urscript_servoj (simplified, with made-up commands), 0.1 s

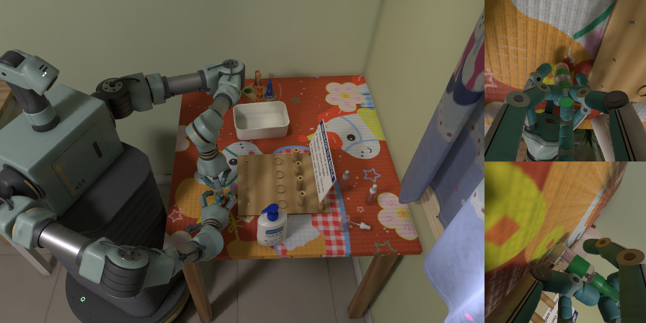R joints 88 0 -129 82 -146 -36 -117, 386 213 22, -36 84 -40, -14 38 92, 48, tips 0 29 103, 30 17 147, -30 17 147. L joints 84 53 -82 136 -136 113 116, 384 217 89, 13 -1 -99, 32 95 3, 12, tips 0 14 145, 12 -6 145, -13 -5 145. Torso joints 251. Base. Camera 828 -375 1102, -32 55 -77, 88 48 -3
right: servoj([1.5322, 0.0062, -2.2578, 1.4298, -2.5563, -0.6290, -2.0477])
right: rq_move(168)
right: set_thumb([0.000, 0.029, 0.103])
right: set_index([0.030, 0.017, 0.147])
right: set_middle([-0.030, 0.017, 0.147])
left: servoj([1.4622, 0.9230, -1.4393, 2.3664, -2.3683, 1.9768, 2.0193])
left: rq_move(233)
left: set_thumb([0.000, 0.014, 0.145])
left: set_index([0.012, -0.006, 0.145])
left: set_middle([-0.013, -0.005, 0.145])
set_torso([0.251])
set_base([0.000, 0.000, 0.0000])

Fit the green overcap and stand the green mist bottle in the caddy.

right: servoj([1.5335, 0.0074, -2.2571, 1.4334, -2.5564, -0.6262, -2.0493])
right: set_thumb([0.000, 0.028, 0.102])
right: set_index([0.030, 0.017, 0.148])
left: servoj([1.5040, 0.9192, -1.4181, 2.3648, -2.3236, 2.0120, 2.0035])
left: rq_move(238)
left: set_thumb([0.000, -0.006, 0.134])
left: set_index([-0.014, 0.008, 0.126])
left: set_middle([0.014, 0.008, 0.126])
set_base([0.000, 0.000, -0.0004])
